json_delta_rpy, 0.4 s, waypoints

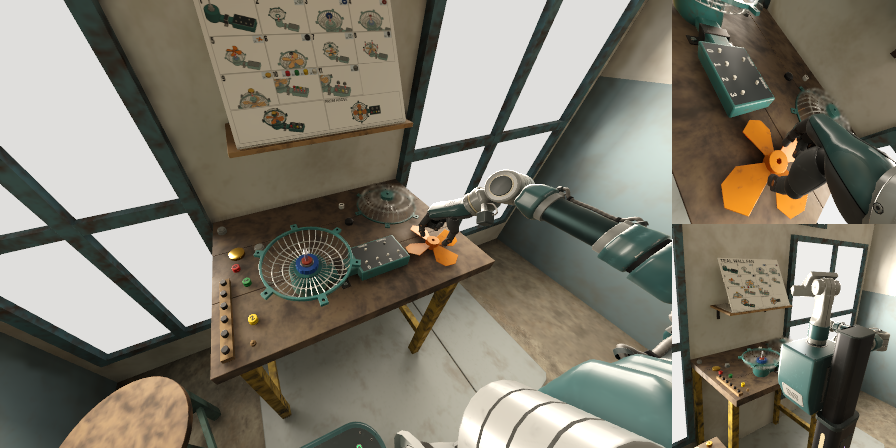R 404 -456 38, 0 0 -100, 84 54 0, 30, tips 15 16 125, 15 77 125, 6 43 74, -10 40 66, -22 39 60. Base. Head -21 43. Camera 68 -35 499, 71 -26 -66, -36 -93 -2

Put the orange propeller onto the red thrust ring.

{"arm": {"position": {"x": 1.0, "y": -3.3, "z": -13.2}, "rotation": {"roll": 0.3, "pitch": -0.4, "yaw": -0.4}, "grip": 0.21, "thumb": {"thumb_x": 0.2, "thumb_y": 6.8, "thumb_z": 0.0}, "index": {"index_x": 0.1, "index_y": -7.4, "index_z": 0.0}, "middle": {"middle_x": 0.0, "middle_y": 0.0, "middle_z": 0.1}, "ring": {"ring_x": -0.1, "ring_y": -0.1, "ring_z": -0.4}, "little": {"little_x": 0.2, "little_y": -0.1, "little_z": 0.0}}, "base": {"forward": 0.1, "left": 0.1, "turn_left": 0.0}}
